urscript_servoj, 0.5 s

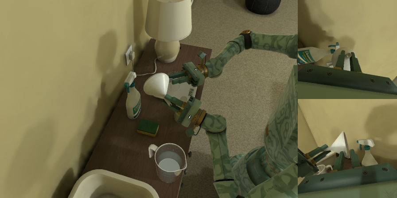R joints 70 37 -76 109 -23 -31 -75, 597 -11 270, 74 67 11, 67 -74 -3, 20. L joints 53 37 -62 120 -20 -69 -8, 592 116 284, 96 -17 21, -25 -28 93, 17. Torso joints 290. Camera 469 672 998, 21 -59 -78, -95 -31 -2
servoj([1.2171, 0.6507, -1.3276, 1.9070, -0.4065, -0.5335, -1.3118]) # right
rq_move(208) # right
servoj([0.9289, 0.6448, -1.0897, 2.0962, -0.3574, -1.2031, -0.1402]) # left
rq_move(216) # left
set_torso([0.290])

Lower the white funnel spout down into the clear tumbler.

servoj([1.2088, 0.6269, -1.3143, 1.8791, -0.4277, -0.5222, -1.3053]) # right
servoj([0.9288, 0.6453, -1.0897, 2.0956, -0.3589, -1.2019, -0.1391]) # left
rq_move(254) # left
